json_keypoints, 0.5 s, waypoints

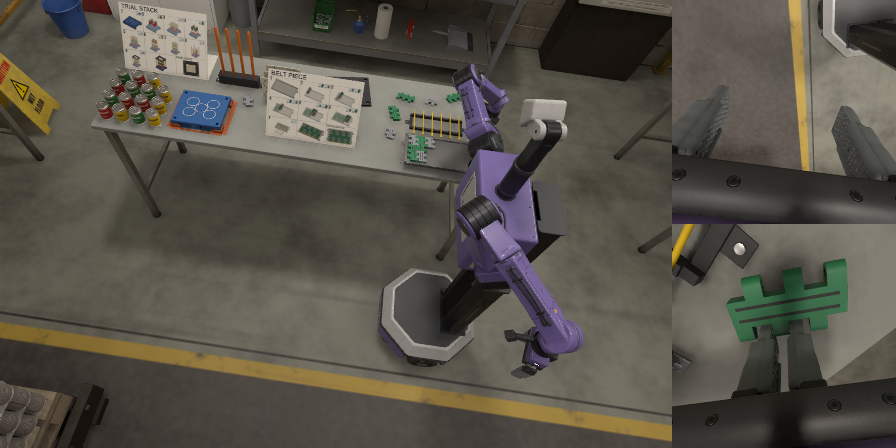R -64 -681 37, 0 0 -100, -64 -77 0, 13. L -7 472 356, 0 0 -100, -29 -96 0, 94. Base. Camera 552 822 1525, 1 -51 -86, -99 -13 7
{"right": {"points": [-63.8, -680.2, 156.9, -53.2, -668.1, 36.9, -74.3, -693.6, 37.0]}, "left": {"points": [-7.4, 471.8, 475.7, -24.3, 417.5, 355.6, 9.3, 526.5, 355.8]}, "base": [0.0, 0.0, 0.000]}

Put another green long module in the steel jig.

{"right": {"points": [-63.5, -680.6, 231.9, -57.1, -672.7, 111.9, -69.9, -688.1, 111.9]}, "left": {"points": [-7.2, 472.6, 475.4, -24.0, 418.2, 355.4, 9.5, 527.1, 355.4]}, "base": [-0.1, 0.0, 0.000]}
